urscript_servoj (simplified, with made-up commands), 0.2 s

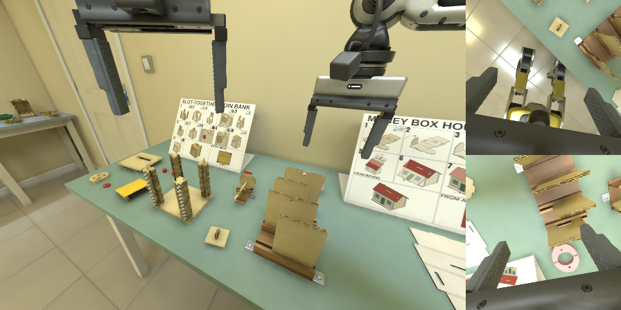R joints 149 44 -124 98 -50 97 -97, 391 -230 257, 0 0 -100, 62 78 0, 89. L joints 150 18 -106 83 145 -102 63, 337 52 348, 0 0 -100, 0 -100 0, 110. Torso joints 238. Base. Head -5 28. Camera 131 -8 380, 88 -8 -46, -9 -100 0
right: servoj([2.5979, 0.7664, -2.1638, 1.7111, -0.8672, 1.6878, -1.7002])
right: rq_move(48)
left: servoj([2.6105, 0.3093, -1.8485, 1.4440, 2.5323, -1.7885, 1.1017])
left: rq_move(0)
set_torso([0.238])
set_base([0.000, 0.000, 0.0000])
set_head([-0.0861, 0.4813])

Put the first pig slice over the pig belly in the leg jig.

right: servoj([2.5375, 0.7589, -2.1770, 1.6583, -0.9179, 1.6556, -1.4046])
right: rq_move(62)
left: servoj([2.6107, 0.3089, -1.8483, 1.4421, 2.5328, -1.7901, 1.1011])
set_base([0.000, 0.000, 0.0002])
